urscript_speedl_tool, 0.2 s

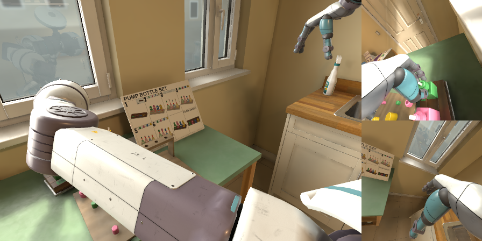R 500 135 814, 0 100 0, -24 0 97, 119, tips 21 -14 152, 30 130 154, 6 130 155. L -488 479 623, -1 100 -7, 36 6 93, 24, tips 23 -33 153, 34 -77 155, 9 -77 154. Base. Camera 1455, -1 46 89, 100 2 0

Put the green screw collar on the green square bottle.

speedl(in_tool([0.000, 0.000, 0.000, 0.00, 0.00, 0.00]), a=5) # right
rq_move(0) # right
set_thumb([0.000, 0.000, 0.000]) # right
set_index([0.000, 0.000, 0.000]) # right
set_middle([0.000, 0.000, 0.000]) # right
speedl(in_tool([-0.001, 0.000, 0.003, 0.00, 0.01, 0.15]), a=5) # left
rq_move(235) # left
set_thumb([0.000, 0.000, 0.000]) # left
set_index([0.000, 0.000, 0.000]) # left
set_middle([0.000, 0.000, 0.000]) # left
set_base([0.000, 0.000, 0.00])
